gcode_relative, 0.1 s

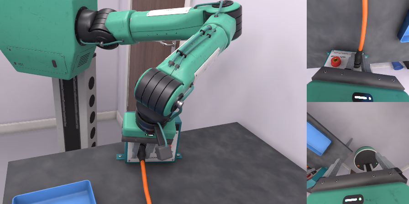R 569 103 236, 0 0 -100, 0 -100 0, 110. L 437 486 61, -30 -19 -93, 33 -94 8, 20. Base. Camera 913 589 430, -89 -16 -43, -21 97 8

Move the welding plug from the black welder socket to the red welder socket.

T2 G91 G1 X0.0 Y0.1 Z-0.2 A3.7 B1.4 C0.0 S0.0
M100 (base) 0.0 -0.4 0.0
